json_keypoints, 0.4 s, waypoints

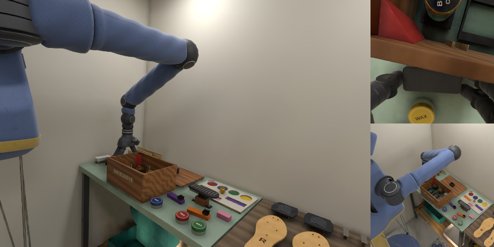R 647 78 41, 0 0 -100, -100 -8 0, 85, tips 0 -54 177, 15 54 178, -15 54 178. Base. Camera -38 -796 421, 81 57 -11, 58 -81 7
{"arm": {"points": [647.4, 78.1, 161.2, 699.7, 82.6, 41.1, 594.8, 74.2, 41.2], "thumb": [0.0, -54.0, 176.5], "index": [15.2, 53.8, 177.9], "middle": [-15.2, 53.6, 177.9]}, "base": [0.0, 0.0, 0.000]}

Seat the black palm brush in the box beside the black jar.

{"arm": {"points": [656.2, 87.9, 180.8, 700.2, 97.3, 60.7, 611.9, 78.5, 60.9], "thumb": [0.0, -43.8, 175.7], "index": [15.2, 46.4, 177.3], "middle": [-15.2, 45.6, 177.9]}, "base": [0.0, 0.1, 0.000]}
